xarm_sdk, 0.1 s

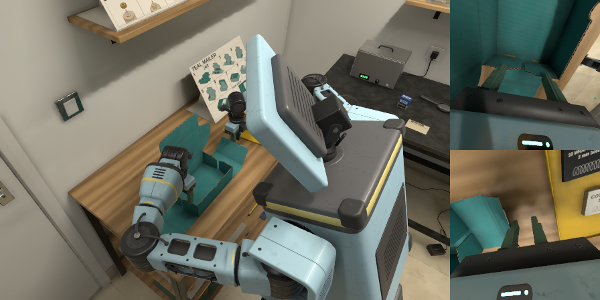R 535 -288 854, -1 -1 -100, 2 -100 1, 27. L 510 103 887, 0 -1 -100, -100 -1 0, 74. Base. Camera 0 549 1802, 40 -57 -72, -81 -59 1
right.set_servo_cartesian([534.6, -287.7, 853.9, 179.5, 0.5, 1.2])
right.set_gripper_position(206)
left.set_servo_cartesian([510.2, 103.1, 887.2, 179.8, -0.6, -89.4])
left.set_gripper_position(574)
base.move(0.0, 0.0, 0.0)

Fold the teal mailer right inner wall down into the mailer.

right.set_servo_cartesian([536.0, -274.3, 872.9, 179.4, 0.5, 1.2])
right.set_gripper_position(260)
left.set_servo_cartesian([509.3, 103.6, 873.3, 179.4, -0.4, -89.6])
left.set_gripper_position(580)
base.move(0.1, 0.1, 0.0)
